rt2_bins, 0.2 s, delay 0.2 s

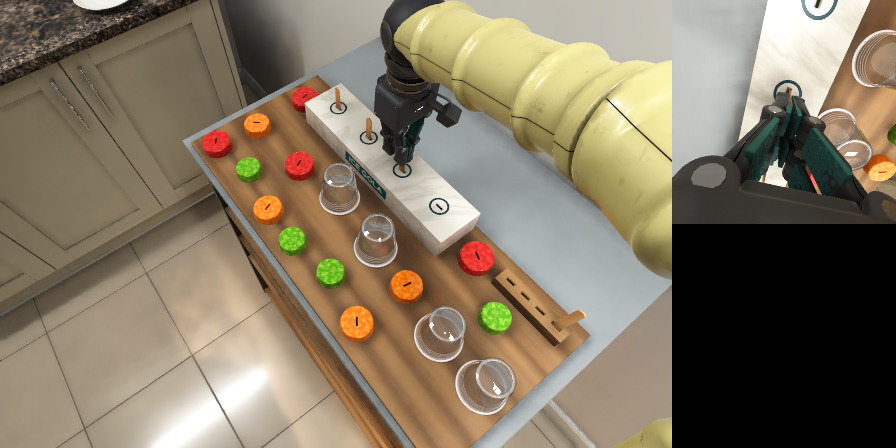R 826 -88 989, 0 1 -100, -88 48 0, 1. Camera 360 -203 1566, 44 23 -87, 41 -91 -3

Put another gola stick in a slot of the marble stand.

0 128 128 128 128 128 128 186
